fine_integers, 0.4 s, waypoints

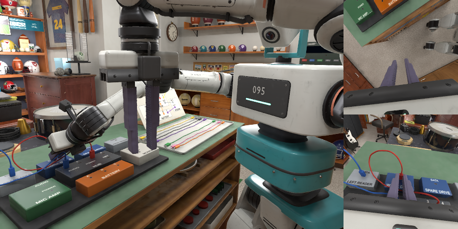R 710 -270 74, 44 -69 -58, -85 -53 0, 12. L 518 122 227, 0 0 -100, -98 -17 0, 26. Base. Camera 616 518 380, -36 -90 -23, -93 36 1
70986,-27023,7373,21477,-11921,11129,1171,51796,12227,22658,24020,-20175,-12,2569,0,0,0

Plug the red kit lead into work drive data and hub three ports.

70952,-27114,5932,21556,-11902,11035,0,51953,12200,22598,24028,-20184,-15,2570,0,-1,1
